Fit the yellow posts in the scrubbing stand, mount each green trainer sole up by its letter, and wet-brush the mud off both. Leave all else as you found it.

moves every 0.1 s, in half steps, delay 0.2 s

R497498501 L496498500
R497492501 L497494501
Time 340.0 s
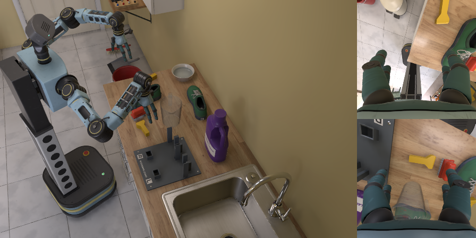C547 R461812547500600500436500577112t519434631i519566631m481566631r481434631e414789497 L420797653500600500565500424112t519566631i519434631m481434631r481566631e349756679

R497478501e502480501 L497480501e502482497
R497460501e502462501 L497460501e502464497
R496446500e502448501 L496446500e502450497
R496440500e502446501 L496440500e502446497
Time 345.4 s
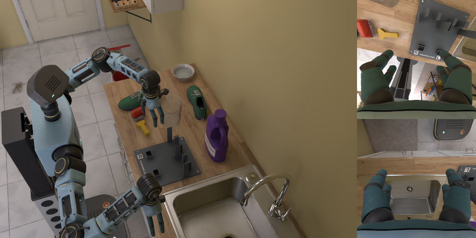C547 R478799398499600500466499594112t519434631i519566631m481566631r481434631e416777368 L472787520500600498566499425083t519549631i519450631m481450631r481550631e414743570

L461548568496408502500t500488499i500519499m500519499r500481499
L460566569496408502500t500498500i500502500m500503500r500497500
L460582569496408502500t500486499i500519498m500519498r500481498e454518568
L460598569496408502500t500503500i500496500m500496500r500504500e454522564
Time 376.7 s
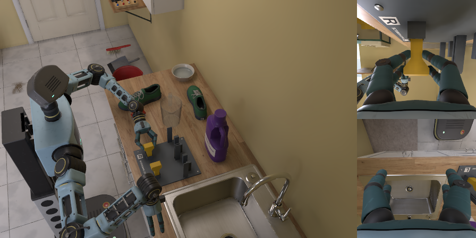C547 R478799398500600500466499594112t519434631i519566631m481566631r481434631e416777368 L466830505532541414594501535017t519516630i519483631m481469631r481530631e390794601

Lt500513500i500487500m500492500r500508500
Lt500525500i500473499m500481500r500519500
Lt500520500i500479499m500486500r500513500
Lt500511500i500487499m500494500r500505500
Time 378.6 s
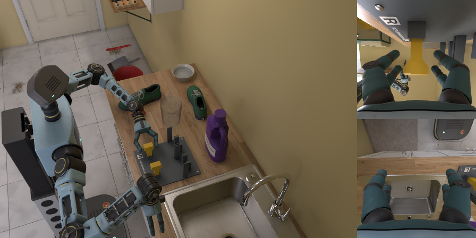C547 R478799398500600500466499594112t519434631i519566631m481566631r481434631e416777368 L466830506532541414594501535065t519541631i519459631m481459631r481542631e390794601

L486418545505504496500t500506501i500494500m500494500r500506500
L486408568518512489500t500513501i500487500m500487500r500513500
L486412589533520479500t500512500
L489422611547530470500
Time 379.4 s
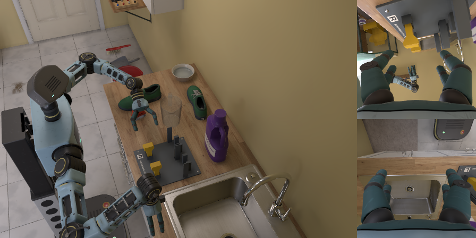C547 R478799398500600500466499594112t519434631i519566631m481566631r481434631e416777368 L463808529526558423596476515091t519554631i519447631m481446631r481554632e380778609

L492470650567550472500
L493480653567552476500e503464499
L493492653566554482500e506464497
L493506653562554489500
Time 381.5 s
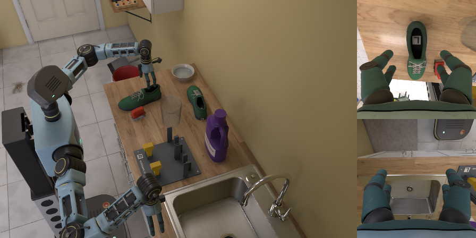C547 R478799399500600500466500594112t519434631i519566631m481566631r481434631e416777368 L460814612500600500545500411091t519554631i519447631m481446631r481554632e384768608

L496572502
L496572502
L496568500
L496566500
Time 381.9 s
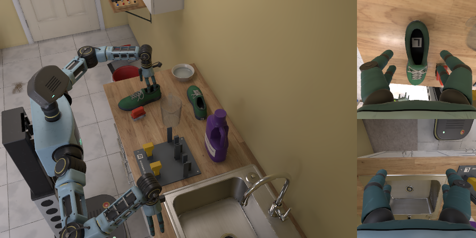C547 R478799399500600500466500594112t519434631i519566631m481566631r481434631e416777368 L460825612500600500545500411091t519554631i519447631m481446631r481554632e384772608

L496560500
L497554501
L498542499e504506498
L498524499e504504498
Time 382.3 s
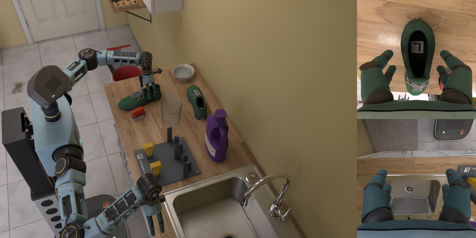C547 R478799399500600500466500594112t519434631i519566631m481566631r481434631e416777368 L460835612500600500545500411091t519554631i519447631m481446631r481554632e384776608

Le505498499
hold
Lt500495500i500504500m500504500r500496500
hold
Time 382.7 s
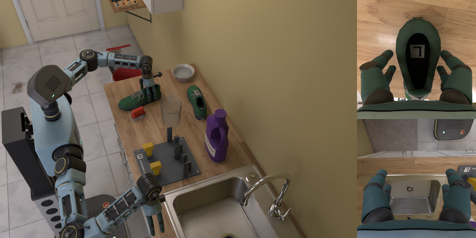C547 R478799399500600500466500594112t519434631i519566631m481566631r481434631e416777368 L460840612500600500545500411091t519554631i519447631m481446631r481554632e384776608

Lt500495500i500504500m500504500
Lt500495500i500504500m500504500r500496500
Lt500495500i500504500m500504500r500496500
Lt500495500i500504500m500504500r500496500
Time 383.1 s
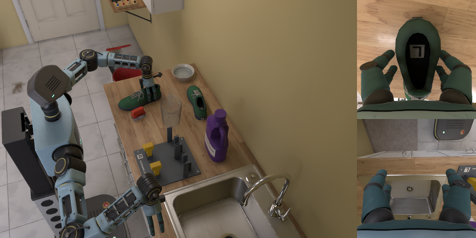C547 R478799399500600500466500594112t519434631i519566631m481566631r481434631e416777368 L460840612500600500545500411083t519549631i519450631m481450631r481551631e384776608

Lt500495500i500504500m500504500r500496500
Lt500495500i500504500m500504500r500496500
L497500501t500495500i500504500m500505500r500496500
Lt500495500i500505500m500505500r500496500
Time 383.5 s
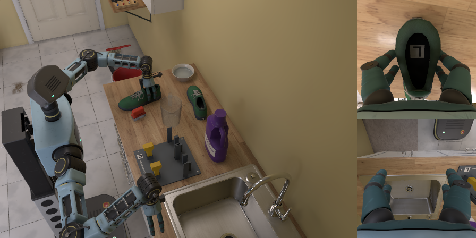C547 R478799399500600500466500594112t519434631i519566631m481566631r481434631e416777368 L460840612500600500545500411072t519543631i519454631m481454631r481546631e384776608

Lt499500500i500505500m500505500r500496500
Lt500501500i500505500m500505500r500496500
Lt500501500i500505500m500505500r500496500
Li500505500m500505500r500501500
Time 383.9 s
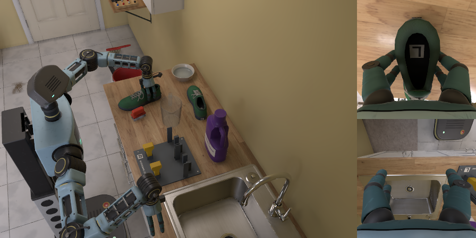C547 R478799398500600500466499594112t519434631i519566631m481566631r481434631e416777368 L460840612500600500545500411064t518540631i519460631m481460631r481542631e384776608

Li500505500m500505500r500501500
Li500501500m500501500r500500499
Lt500489499i500515498m500515498r500483499
Lt500479496i500529492m500530492r500468494
Lt500472493i500540486m500540486r500457488
hold
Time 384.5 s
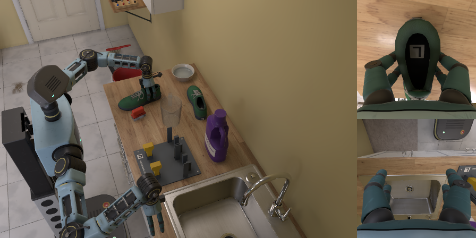C547 R478799399500600500466500594112t519434631i519566631m481566631r481434631e416777368 L460840612500600500545500411056t519537631i519465631m481465631r481540631e384776608

Lr500461488
Lt500478495
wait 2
R482494511511496497500t500505500i500495500m500495500r500505500 L497474501
R465490521522492494500 L497448498500498500500
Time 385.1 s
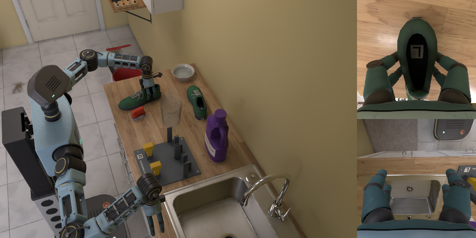C547 R478799399500600500466500594112t519434631i519566631m481566631r481434631e416777368 L460840612500600500546500411048t519533630i519469631m481470631r481536631e384776608

R437484538540486491500t500505500 L495410493497496498500
R417478552557480489500t500504500i500496500m500496500r500504500 L491382483489490499500
R409476566570476487500t500504500i500496500m500496500r500504500e425568503 L486366460477476496500
R411474576575472485500t500502500i500498500m500498500r500502500 L479362435461462496500
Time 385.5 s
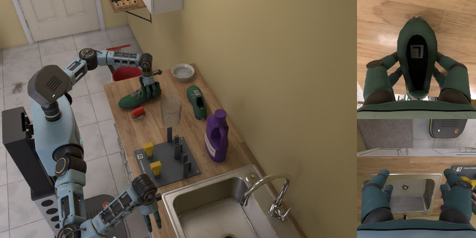C547 R472798403503599514461488591105t519440631i519561631m481561631r481439631e409784367 L460831611501600499547499412048t519533630i519469631m481470631r481536631e382772609

R424474585578472485500t500507501i500490502m500490502r500510502 L477368411447450495500
R439472594581470484500t500501500i500498500m500498500r500502500 L475378396437440496500
R462472603581470484500t500506501i500490502m500490502r500510502 L481390383434436503500
R485472611581470484500t500498499i500503499m500503499r500497499 L488400376430436510500
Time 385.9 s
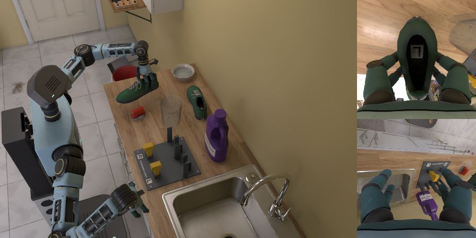C547 R458793417506584554446458573093t519445632i519555632m481555632r481445632e397796369 L457809600507597478564479426048t519533630i519469631m481470631r481536631e377768610

R515474619578472485500i500503499m500503499r500497499 L501414369428438521500
R540476624577474486500 L510428365426440529500e500502500
R558478623571476488500 L522442361428442537500e514502496
R571480621567478488500 L530452358429444544500
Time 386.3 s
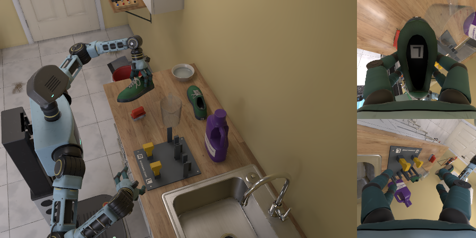C547 R456789434502557582433440543092t519445631i519554632m481554632r481446632e396803373 L456795582515586451584463460048t519533630i519469631m481470631r481536631e374768611

R578480618563480487500 L538464353430448550500
R584484615558484487500e607504527 L546474351431452555500
R590488612555486488500e617534558 L552482348432454558500
R593488611553486489500e621560595 L557488348435456562500
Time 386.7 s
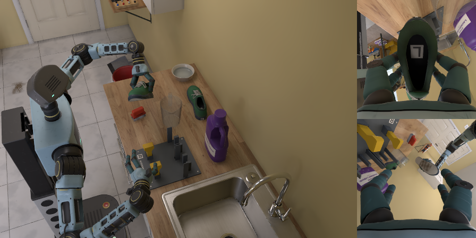C547 R467784454490521597424435507096t519444631i519556632m481556632r481444632e408804374 L461786558518565427597477503048t519533630i519469631m481470631r481536631e377769610

R591486610548486488500e620566620 L557492348436460563500
R585486609543486490500e609554632 L556496354439464562500
R569488593534490492500e587536617 L546498379448470551500
R549490572526492494500 L535500407459476539500
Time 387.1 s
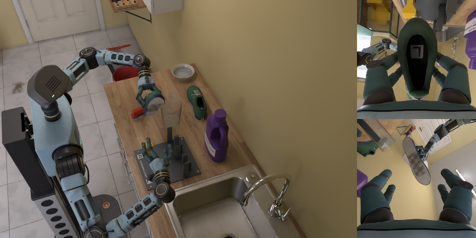C547 R484781474480489597421443477096t519444631i519556631m481556631r481444631e432814392 L472784529520540410593522530048t519533630i519469631m481470631r481536631e390773605

R526494543 L518498444474484525500
R510496522 L507500472
hold
hold
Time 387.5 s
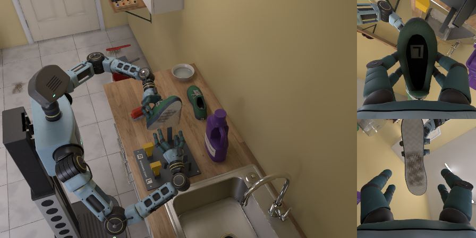C547 R493780485475475594421450465096t519444631i519556631m481556631r481444631e440817404 L478784515525525406581548534048t519533630i519469631m481470631r481536631e396776601

L498498499
hold
L497496501499500497500
R496498500
R493498500
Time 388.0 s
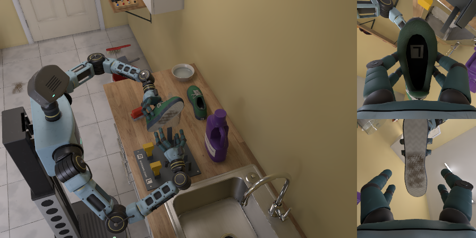C547 R493780486475475594421450466096t519444631i519556631m481556631r481444631e440817404 L478784514525524406580549534048t519533630i519469631m481470631r481536631e396776601

R493496500
hold
R496498500
hold
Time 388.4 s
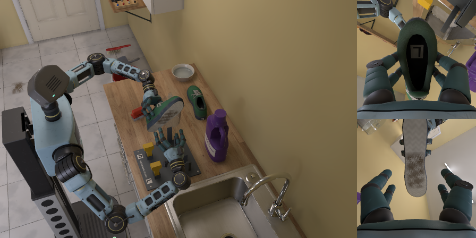C547 R493779485475475594421450466096t519444631i519556631m481556631r481444631e440817404 L478784514525524406580549534048t519533630i519469631m481470631r481536631e396776601

hold
R493494517
R487490534502500501500
R483486555
R479482569502500501500
R479482569e515502530
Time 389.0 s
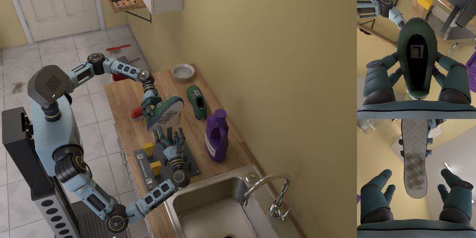C547 R491778490475475594421449465096t519444631i519556631m481556631r481444631e440818406 L478784514525524406580549534048t519533630i519469631m481470631r481536631e396776601

R480482563e514500524
R482484552e513498521
R485486542
R489490528
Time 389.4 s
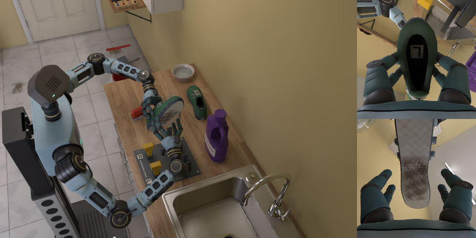C547 R489776501475474593421449465096t519444631i519556631m481556631r481444631e442818410 L478784514525524406580549534048t519533630i519469631m481470631r481536631e396776601

hold
R495498504
Rt500505500i500496499m500496499r500504499
hold
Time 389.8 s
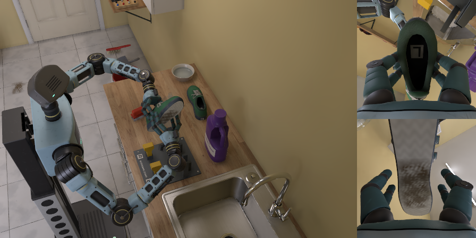C547 R488775504475474593421449465096t519444631i519556631m481556631r481444631e443818412 L478784514525524406580549534048t519533630i519469631m481470631r481536631e396776601

Rt500505500i500496500m500496500r500504500
Rt500505500i500495500m500495500r500505500
Rt500505500i500494500m500494500r500506500
Rt500505500
Rt500505500i500495500m500495500r500505500
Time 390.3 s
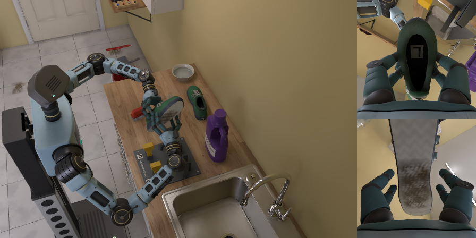C547 R488775504475474593421449465083t519451631i519550631m481550631r481450631e443818412 L478784514525524406580549534048t519533630i519469631m481470631r481536631e396776601

Rt500505500i500494500m500494500r500501500
Rt500505500i500494500m500494500
Rt500500501i500495500m500495500
Ri500495500m500500501
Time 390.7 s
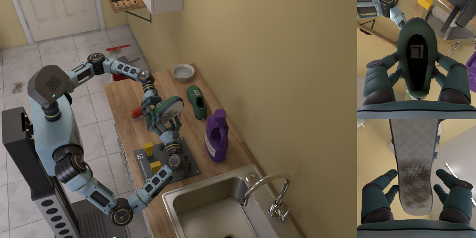C547 R488775504475474593421449465072t519456631i519544631m481545631r481453631e443818412 L478783514525524406580549534048t519533630i519469631m481470631r481536631e396776601

Ri500495500
Rt500505500i500493500m500492500r500508501
Rt500516498i500478497m500475497r500525498
Rt500526496i500463491m500461491r500540493 Lt500480496
Rt500528495i500459488m500458488r500544490
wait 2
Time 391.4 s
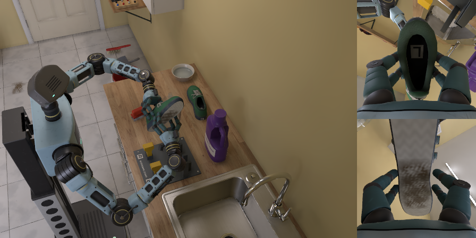C547 R488775504475474593421449465064t519458631i519539631m481541631r481456631e443818412 L478784514525524406580549534047t519533630i519470631m481470631r481535631e396776601

L497500501500500500500t500485497i500526492m500526491r500472492
Lt500495499i500509498m500509498r500490498
Lt500501500i500499500m500499500r500501500
Lt500503500i500497500m500497500r500503500
Lt500505500i500496500m500496500r500505500
Lt500517501i500481500m500480500r500517500
Lt500515501i500481500r500514500
Lt500509501i500486500m500486500r500508500
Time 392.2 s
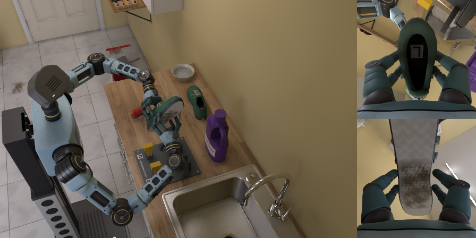C547 R488775504475474593421449465065t519458631i519539631m481542631r481455631e443818412 L478784514525524406580549534062t519541630i519463631m481463631r481542631e396776601

Lt500502500i500495500m500495500
Lm500499500
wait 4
L497498498
hold
hold
R499500490 L495496504
R502502480 L493494512
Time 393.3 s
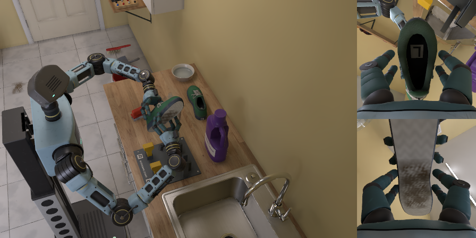C547 R488775504475474593421449465065t519458631i519539631m481542631r481455631e443818412 L478784514525524406580549534084t519550631i519450631m481450631r481551631e396776601

R505500471497502501500 L490492522
R505492466492504502500 L488490530
R504466468474510506500 L486488540
R503438470454514508500e532412428 L485486547
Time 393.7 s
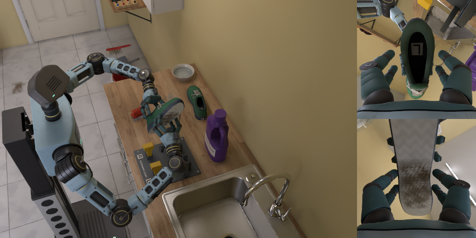C547 R489775501476475594421449466065t519458631i519539631m481542631r481455631e442818409 L477783516525524406580549534084t519550631i519450631m481450631r481551631e394776602

R502412473436520512500 L485486547
R502398473425526515500 L485488542
R504404472419530516500 L487490534
R505420471417532517500 L490492526
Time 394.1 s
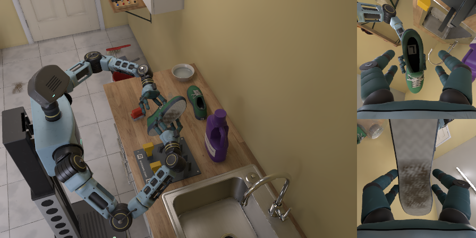C547 R490766497484501599422438488065t519458631i519539631m481542631r481455631e449800398 L475781524525524406580549534084t519550631i519450631m481450631r481551631e390776605

R508444470417532517500 L493496517
R509468473417532517500 L495498509
R508496474415532516500
R506522478415530516500
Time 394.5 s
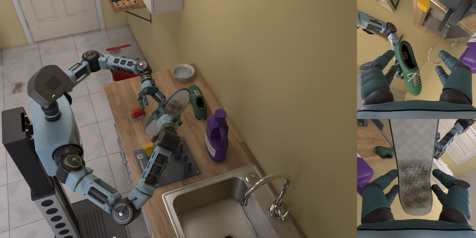C547 R491756493496541591429435526065t519458631i519539631m481542631r481455631e455782398 L474780528525524406580549534084t519550631i519450631m481450631r481551631e389776606

R505550480415530516500
R504576481415530516500e518442557
R504604481415528516500e511446545
R504624481416526514500e507446543
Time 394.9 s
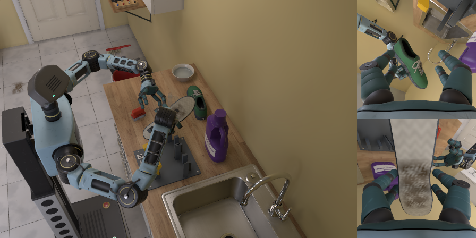C547 R493762488504583556445455570065t519458631i519539631m481542631r481455631e461766409 L474780528525524406580549534084t519550631i519450631m481450631r481551631e388776606

R504632481426522513500e503460534
R504628484441520510500e506478533
R502608488461514508500e506500522
R500584493e506512513
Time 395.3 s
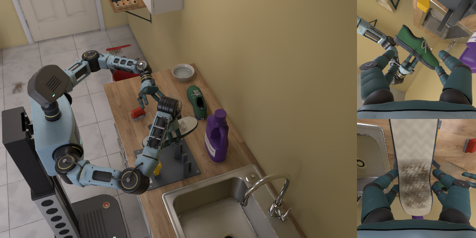C547 R494780484501598517458485589065t519458631i519539631m481542631r481455631e462760414 L474780528525524406580549534084t519550631i519450631m481450631r481551631e388776606

R498552496490502501500
hold
hold
hold
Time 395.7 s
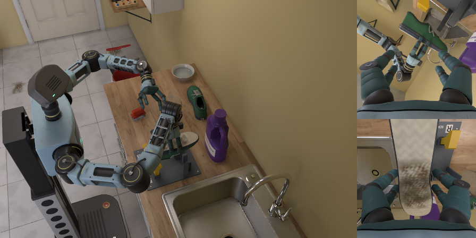C547 R495796483498600499464500593065t519458631i519539631m481542631r481455631e463760416 L474780528525524406580549534084t519550631i519450631m481450631r481551631e388776606

hold
R496516500500502500500
R494536499
R495554497498502499500
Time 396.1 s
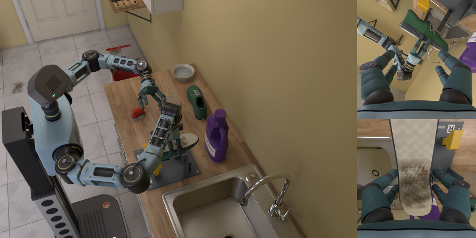C547 R495798483499600499464500593065t519458631i519539631m481542631r481455631e463761416 L474780528525524406580549534084t519550631i519450631m481450631r481551631e388776606

R495564497
R496568500
R496568500
R497556498
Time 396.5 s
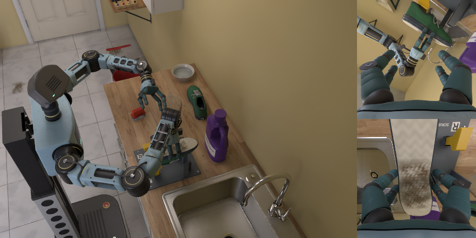C547 R494808483499600498465501594065t519458631i519539631m481542631r481455631e463765415 L474780528525524406580549534084t519550631i519450631m481450631r481551631e388776606

R497544498
R497534498
R498526499
R496516500
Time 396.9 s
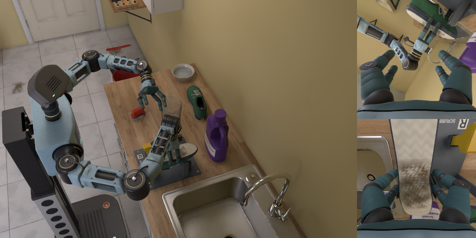C547 R494816482499600498465501594065t519458631i519539631m481542631r481455631e463768414 L474780528525524406580549534084t519550631i519450631m481450631r481551631e388776606

hold
hold
R498498499
hold
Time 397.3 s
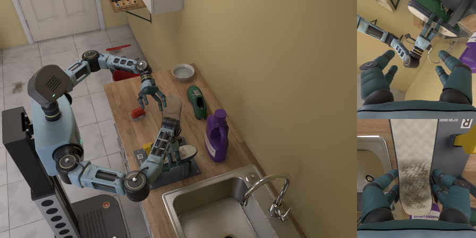C547 R494819483499600498465501594065t519458631i519539631m481542631r481455631e463770413 L474780528525524406580549534084t519550631i519450631m481450631r481551631e388776606

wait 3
R497498501
R498502499
R498506499e501496505
R497508498
R498496499
hold
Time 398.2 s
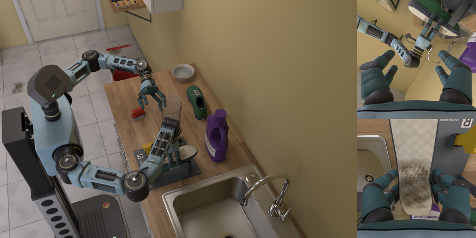C547 R494820483499600499465501594065t519458631i519539631m481542631r481455631e463770414 L474780528525524406580549534084t519550631i519450631m481450631r481551631e388776606

hold
hold
hold
hold
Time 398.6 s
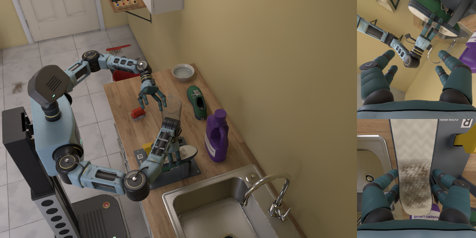C547 R494820483499600498465501594065t519458631i519539631m481542631r481455631e463769414 L474780528525524406580549534084t519550631i519450631m481450631r481551631e388776606

R496500500t500515499i500477496m500476497r500524498
Rt500501500i500498500m500498500r500502500
Rt500498500i500502500m500502500r500498500
Rt500497500i500503500m500503500r500497500
Rt500492500i500511500m500508500r500493500
R498500499t500489500i500514500m500511500r500490500
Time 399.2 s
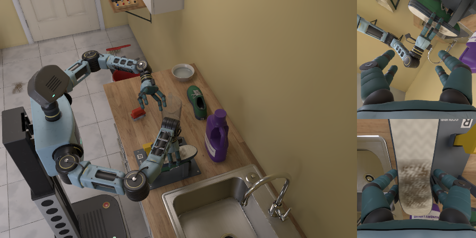C547 R494820483499600498465501594071t519455631i519542631m481545631r481452631e463769414 L474780528525524406580549534084t519550631i519450631m481450631r481551631e388776606

Rm500509500r500491500
Rt500497500i500505500m500504500r500498500
Rt500501500r500502500
Ri500499500
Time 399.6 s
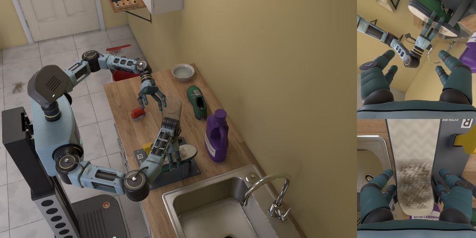C547 R494820483499600498465501594094t519444631i519555631m481554631r481443631e463769414 L474780528525524406580549534084t519550631i519450631m481450631r481551631e388776606

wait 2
R498484499
R498466499
R498444499
R498428499
